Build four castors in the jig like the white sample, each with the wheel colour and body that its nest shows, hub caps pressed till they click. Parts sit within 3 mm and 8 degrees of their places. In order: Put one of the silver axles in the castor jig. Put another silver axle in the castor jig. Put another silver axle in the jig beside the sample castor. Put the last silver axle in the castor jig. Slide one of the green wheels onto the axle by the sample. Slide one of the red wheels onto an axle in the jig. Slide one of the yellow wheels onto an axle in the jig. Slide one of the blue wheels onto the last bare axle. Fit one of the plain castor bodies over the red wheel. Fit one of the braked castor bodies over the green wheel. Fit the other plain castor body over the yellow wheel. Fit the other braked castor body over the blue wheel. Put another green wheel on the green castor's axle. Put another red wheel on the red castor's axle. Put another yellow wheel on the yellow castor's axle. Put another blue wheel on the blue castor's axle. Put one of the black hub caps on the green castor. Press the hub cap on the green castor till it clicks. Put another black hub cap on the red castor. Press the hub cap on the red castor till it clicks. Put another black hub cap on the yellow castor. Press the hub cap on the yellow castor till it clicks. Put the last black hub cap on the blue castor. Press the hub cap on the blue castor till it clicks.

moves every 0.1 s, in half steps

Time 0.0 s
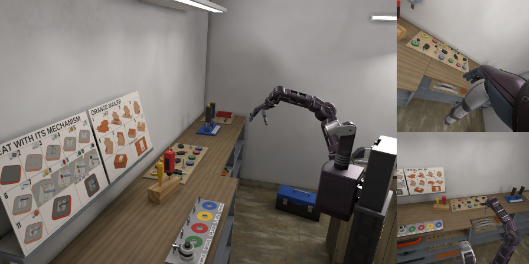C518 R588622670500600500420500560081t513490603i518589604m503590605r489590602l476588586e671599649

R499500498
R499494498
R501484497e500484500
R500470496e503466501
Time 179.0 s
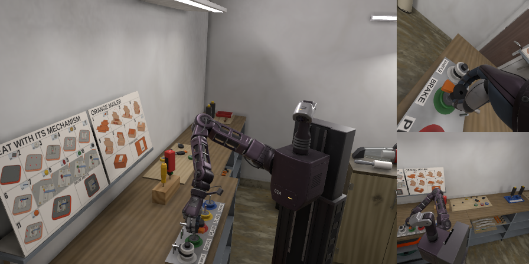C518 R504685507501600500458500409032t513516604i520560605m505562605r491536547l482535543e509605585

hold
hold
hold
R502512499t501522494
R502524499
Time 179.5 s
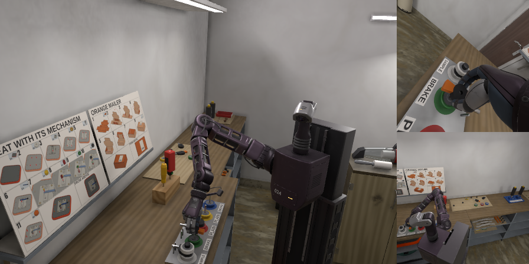C518 R504687507501600500458500409032t513516604i520560605m505562605r491536547l482535543e509605585

R502530499
R503528501
R504522500
R504516498t500517496i499491498m500492498
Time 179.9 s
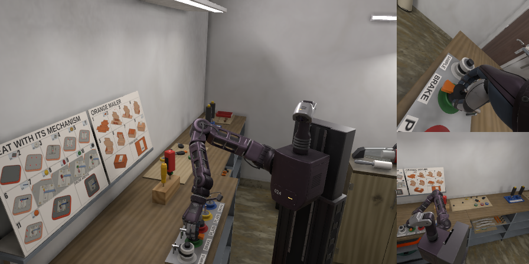C518 R504692507501600500458500409032t512516604i520560605m505562605r491536547l482535543e507610584

R502510499t500506499i500497499m500497499
R502506499t500499500i500501500m500501500
Rt501497500i500503500m500503500
Rt501495500i500505500m500505500
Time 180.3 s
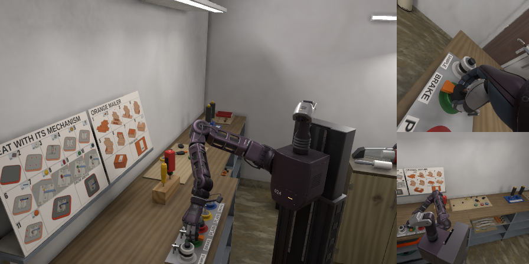C518 R504693507500600500458500409037t512514604i520563605m505564605r491536547l482535543e506612583

Rt500494500i500509500m500507500r500498502l500499503
Ri500506500m500505500r500499503
Rt500498500m500502500r500498506l501498505
R501486502t500498500i500503500m500503500r500499503l500500503
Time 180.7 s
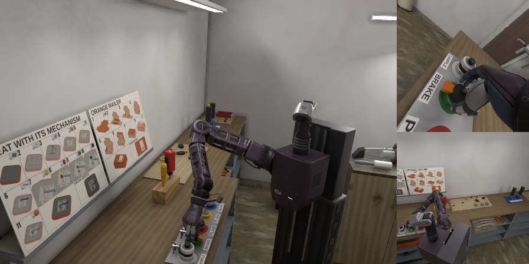C518 R504693507501600500458500409048t512509604i520569605m505569605r491534551l482533547e506612583

R502466504r500498503
R496450520501502502500r500499503l500500501
R487444546501504502500r500500503l500500501
R478454578500508500500r500500502
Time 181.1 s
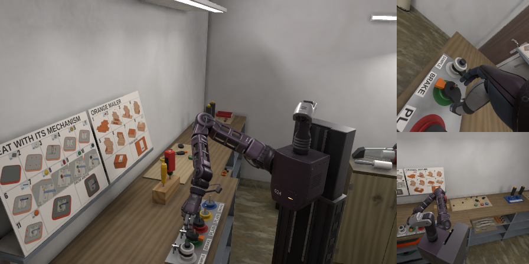C518 R502683513500600500457500410052t512508604i520572605m505572605r492533555l481534548e510605589

R476474601500514500500r500501501l500500501
R478492613501518502500
R482502616503522501500l501499501e549562632
R488506606502524499500e555568620
